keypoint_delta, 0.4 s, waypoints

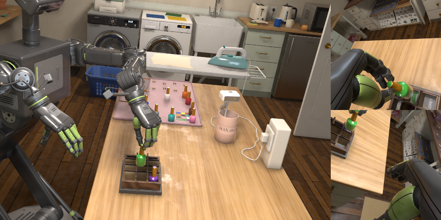R -250 569 929, 0 100 0, 97 0 -24, 96, tips 15 -12 123, 21 106 124, 4 106 125, -13 107 122, -28 104 102. L -7 604 1043, 4 100 -4, -72 5 70, 7, tips 15 -35 124, 24 -59 126, 6 -54 124, -10 -42 58, -21 -41 53. Base. Camera 1626, 4 41 91, 99 -11 0

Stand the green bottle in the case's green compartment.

R500500501501499500501499500t500500500 L501506497506500493496501503t502492498i499506498m500501500r500499500l500500500 B500500500
